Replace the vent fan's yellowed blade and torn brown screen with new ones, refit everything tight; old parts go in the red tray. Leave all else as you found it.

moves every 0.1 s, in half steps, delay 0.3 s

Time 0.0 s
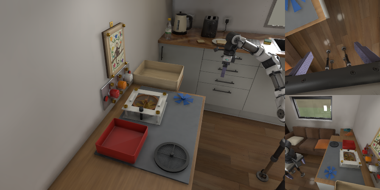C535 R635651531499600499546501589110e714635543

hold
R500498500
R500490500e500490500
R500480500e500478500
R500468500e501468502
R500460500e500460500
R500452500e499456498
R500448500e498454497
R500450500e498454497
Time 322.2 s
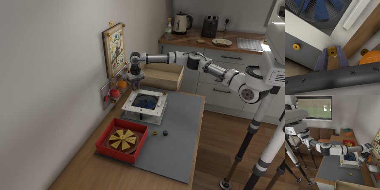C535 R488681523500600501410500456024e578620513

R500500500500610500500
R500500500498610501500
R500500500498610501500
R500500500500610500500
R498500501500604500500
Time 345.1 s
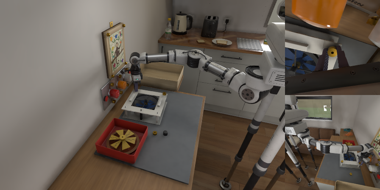C535 R488682523500600500479500598022e578616511

R500494500500498500500
R501472502500490500500
R508454504500472500500
R529460513500438500500
R548478522500406500500
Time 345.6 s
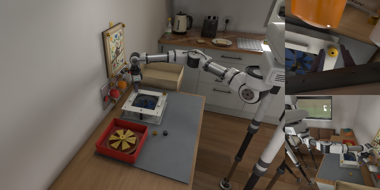C535 R488682523500600500479500598040e578616511

R557490528500390500500
R557496528500386500500
R559504527500386500500
R559508527502386499500
R557514528502386499500
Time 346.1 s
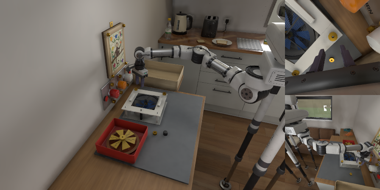C535 R496674527500600500427500568040e587612518

R553520526500386497500
R549530524499388498500
R544538520500388500500
R534550517500386500500
R523556511502392499500
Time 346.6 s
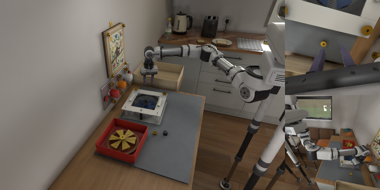C535 R511676534500600500404500473040e601614526

R512560506500420497500
R504552502500452500500
R500530500500478500500
hold
R500500500
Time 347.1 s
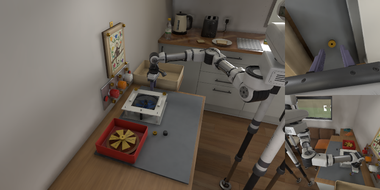C535 R519689538500600500464500407040e609621530

hold
R501504502
R500516500
R500530500
R500536500
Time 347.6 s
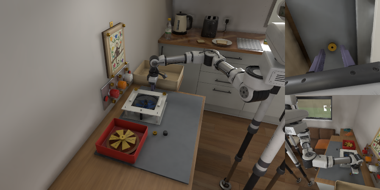C535 R519693538500600500473500404040e609623530

R500532500e498526501
R500518500e503518500
R500506500
hold
hold
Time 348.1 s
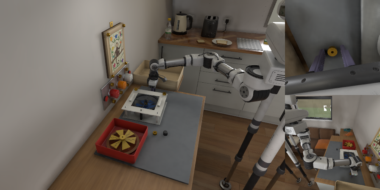C535 R519700538500600500473500404040e608627531

R500500500498500501460
hold
R500500500500500500500
hold
hold
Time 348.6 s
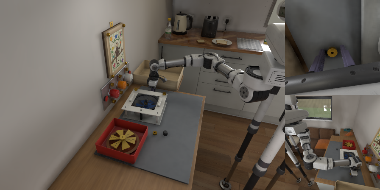C535 R519700538500600500473500404040e609628531

hold
R500496500
R500484500
R500466500500492500500
R500438500500460500500
R496412495500424500500
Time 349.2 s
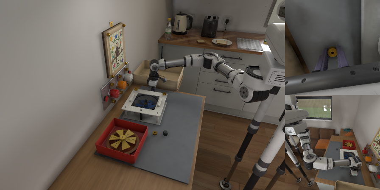C535 R519700538500600500473500404022e609628531

R484400477500400500500
R467406455502392499500
R447434427502388499500
R435462409500386497500
R426484401499386498500
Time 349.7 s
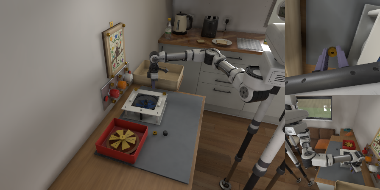C535 R517683536499600500519500402022e608620530

R425494399500388500500
R425500399500388500500
R425502399500386500500
R425500399500386500500
R426500401501386502500
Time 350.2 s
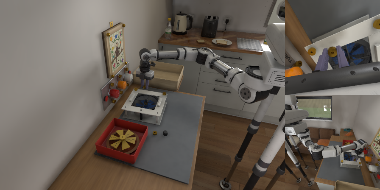C535 R501673514500600500593499464022e591617522

R426498401498386501500
R429502405500386500500
R444508422501388502500
R461512446501398502500
R481506474500436500500
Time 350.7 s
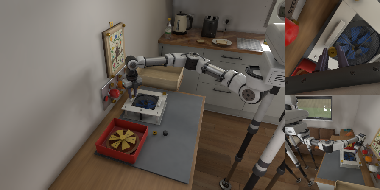C535 R482673487501600500579500561022e571619505

R494502492500476500500
hold
hold
hold
hold
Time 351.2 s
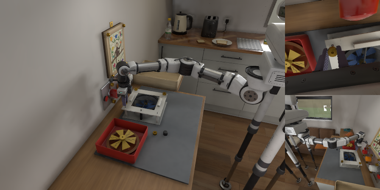C535 R474675475500600500523500597022e562621494

R500502500500490500500
R500506503500474500500
R500510503500472500500
R501512502
R500512500
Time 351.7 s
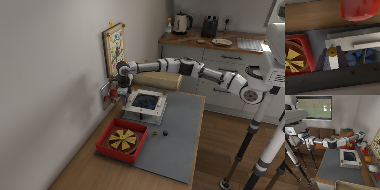C535 R474675475500600500518500598022e562621494

R500512500
R499512498
R500512500
R500512500
R500510500
